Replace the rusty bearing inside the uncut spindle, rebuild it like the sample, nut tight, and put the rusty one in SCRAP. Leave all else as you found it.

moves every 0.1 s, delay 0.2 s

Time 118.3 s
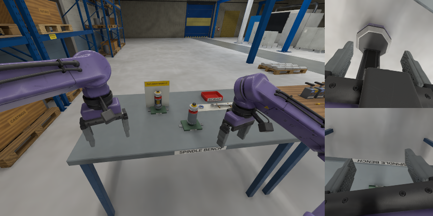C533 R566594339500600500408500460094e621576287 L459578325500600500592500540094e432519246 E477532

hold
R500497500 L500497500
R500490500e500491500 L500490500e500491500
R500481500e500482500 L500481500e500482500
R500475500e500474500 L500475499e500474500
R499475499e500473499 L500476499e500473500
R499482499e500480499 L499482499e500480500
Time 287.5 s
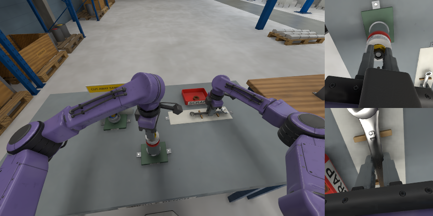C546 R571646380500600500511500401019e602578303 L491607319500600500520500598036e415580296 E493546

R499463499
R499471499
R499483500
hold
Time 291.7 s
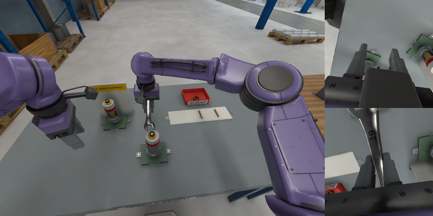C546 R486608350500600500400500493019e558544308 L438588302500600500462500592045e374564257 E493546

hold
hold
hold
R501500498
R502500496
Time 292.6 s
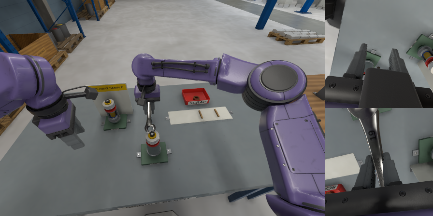C546 R486608348500600500400500492019e559543307 L438588302500600500462500592045e374564257 E493546

R501499496
R501499496
R501499496 L500499499
R501499497
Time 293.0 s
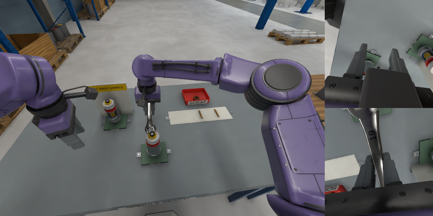C546 R487608347500600500400500493019e560542307 L438588302500600500462500592045e374564257 E493546

hold
hold
hold
R501499497e503502501
R502499494
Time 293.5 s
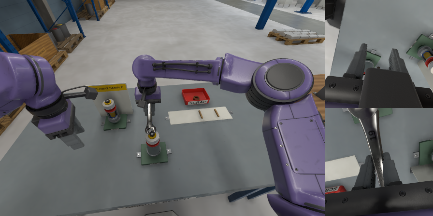C546 R487608346500600500400500493019e561542307 L438588302500600500462500592045e374564257 E493546

R503499491
R504500492500501500500
R505500494500503500500
R506499497500506500500
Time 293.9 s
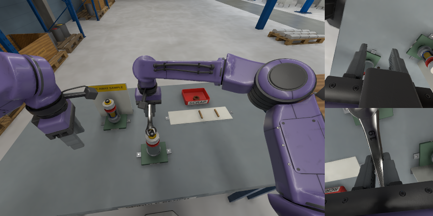C546 R488608344500600500400500492019e562542307 L438588302500600500462500592045e374564257 E493546

R508499499500509500500
R510499500500512500500
R512500500500514500500
R512500500499515500500
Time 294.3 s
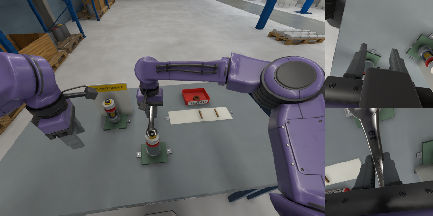C546 R490608343500600500400500499019e564540306 L438588302500600500462500592045e374564257 E493546

R512500499499514500500e509496497
R512500499499514500500e509497497
R511499498500513500500
R510499498499512500500
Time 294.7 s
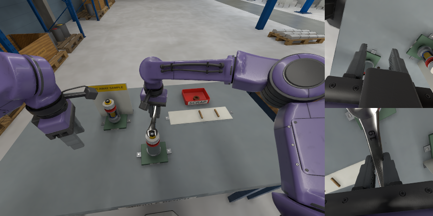C546 R493608343500600500401500514019e567538305 L438588302500600500462500592045e374564257 E493546

hold
hold
R504501499
hold
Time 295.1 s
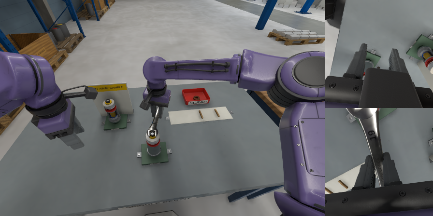C546 R496608343500600501403500522019e570537304 L438588302500600500462500592045e375564257 E493546

R504501499
hold
R502501499499502500500
R501501500499500500500
R499501500499498500500
R498501501499497500500
R498500506500497499500
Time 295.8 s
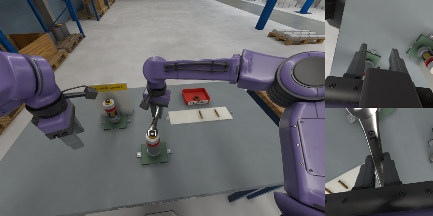C546 R496608343500600500402499522019e569537304 L438588302500600500462500592045e374564257 E493546

R498499512
R498494518
R498489521500499500500
R501482520500497501500e495504503
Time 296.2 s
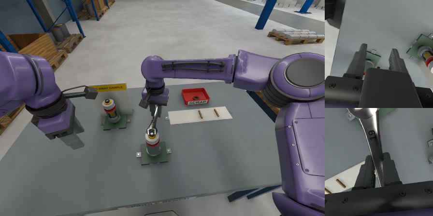C546 R495608345500600500402500519019e567538305 L438588302500600500462500592045e374564257 E493546

R506479518500494501500
R517483516500488500500
R528490514500482500500
R538497514501475500500
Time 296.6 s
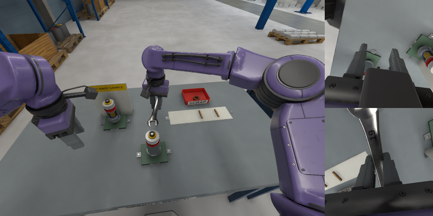C546 R495603352500600500401500515019e565539305 L438588302500600500462500592045e374564257 E493546

R543499515500471500500e534514502
R546500516500469500500
R546500516500469499500
R546500516500469500500
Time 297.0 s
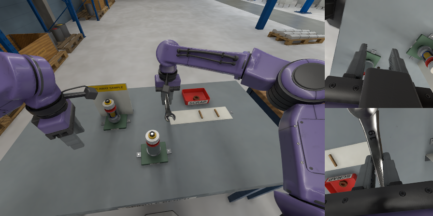C546 R507601357500600500401500486019e573542306 L438588302500600500462500592045e374564257 E493546

R545500516500469499500
R546503516500469500500e528518498
R546506516500468500500e526520498
R546512516500468500500e526523497
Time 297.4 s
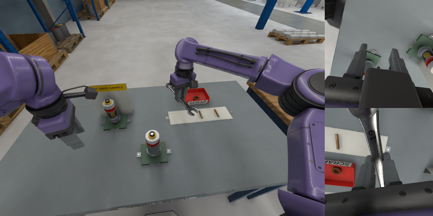C546 R523601363500600500413500451019e583547306 L438588302500600500462500592045e374564257 E493546

R546516516500468499500e522521497
R545521516501469499500e522524497
R546526516501469500500
R546532516500469500500
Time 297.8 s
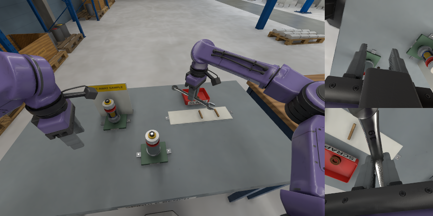C546 R539606368500600499437499422019e592554305 L438588302500600500462500592045e374564257 E493546

R546536516500468500500
R545538516500468500500
R545539516501468500500
R543538515501471500500e510526497
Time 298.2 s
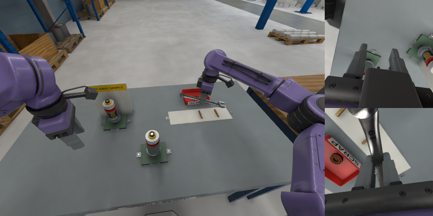C546 R554617374500600499470499405019e599563304 L438588302500600500462500592045e374564257 E493546

R538537513501474499500
R528540509500481499500
R517542506500487499500
R507539503
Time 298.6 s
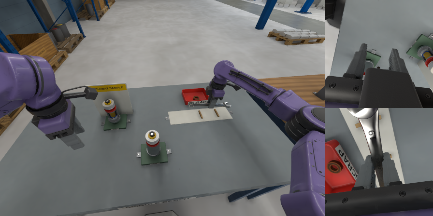C546 R568630379500600500503500400019e602571302 L438588302500600500462500592045e374564257 E493546

R501532501
R499523500
R500516499
R500508499
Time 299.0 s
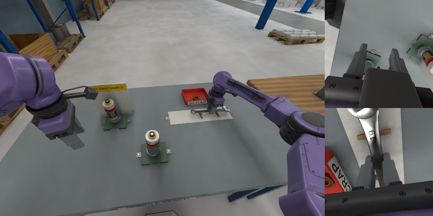C546 R572643380500600499511499401019e602577303 L438588302500600500462500592045e374564257 E493546

R500504499501500501526
hold
hold
hold
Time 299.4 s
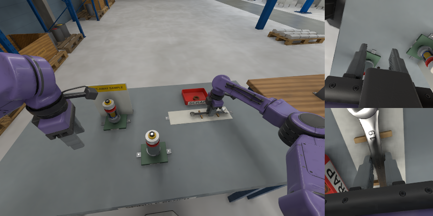C546 R571646380500600500511500401040e602578303 L438588302500600500462500592045e374564257 E493546

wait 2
R500494500e500502501
R500487500
R500474500
R500462500
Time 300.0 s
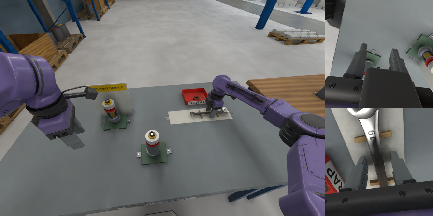C546 R572645380500600500512500401045e602578303 L438588302500600500462500592045e374564257 E493546

R499454500
R500453500
R500462500
R500474500e498492502
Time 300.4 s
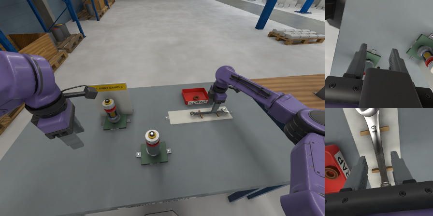C546 R571633380500600501511501401045e603574302 L438587302500600500462500592045e374564257 E493546

R500487500e499498501
hold
hold
hold
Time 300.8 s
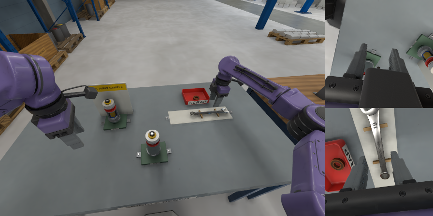C546 R571624380500600500511501401045e603570302 L438588302500600500462500592045e374564257 E493546

hold
hold
hold
hold
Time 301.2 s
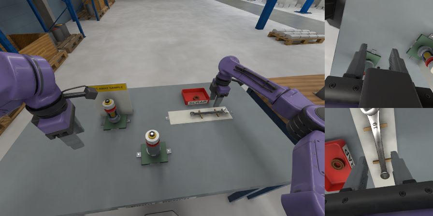C546 R571624380500600500511500401045e603570302 L438588302500600500462500592045e374564257 E493546

hold
hold
hold
hold
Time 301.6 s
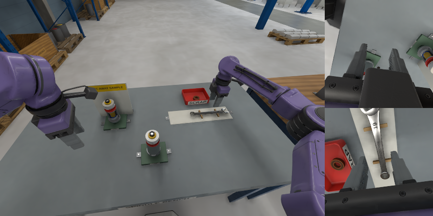C546 R571624380500600500511500401045e603570302 L438588302500600500462500592045e374564257 E493546

done
